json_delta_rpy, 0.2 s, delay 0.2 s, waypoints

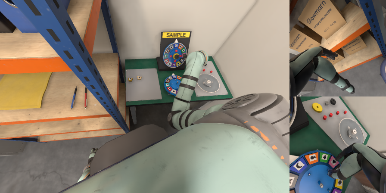R 329 -444 358, 12 33 -94, -31 -88 -35, 20, tips 13 17 104, 13 62 105, 5 37 62. L 177 244 81, -1 0 -100, -100 0 1, 81, tips 13 10 103, 18 -89 104, 3 -90 105. Base. Camera 101 -29 903, 39 -22 -89, -42 -91 4

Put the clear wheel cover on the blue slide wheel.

{"right": {"position": {"x": 0.0, "y": 0.0, "z": 10.0}, "rotation": {"roll": -3.0, "pitch": 1.4, "yaw": -0.5}, "grip": 0.24, "thumb": {"thumb_x": 0.3, "thumb_y": 0.6, "thumb_z": 0.1}, "middle": {"middle_x": -0.6, "middle_y": -0.5, "middle_z": 0.1}}, "left": {"position": {"x": 0.2, "y": -0.2, "z": 0.1}, "rotation": {"roll": 0.1, "pitch": -0.2, "yaw": 0.1}, "thumb": {"thumb_x": 0.0, "thumb_y": -0.1, "thumb_z": 0.0}, "middle": {"middle_x": 0.0, "middle_y": 0.1, "middle_z": 0.0}}, "base": {"forward": 0.2, "left": 0.9, "turn_left": 0.1}}
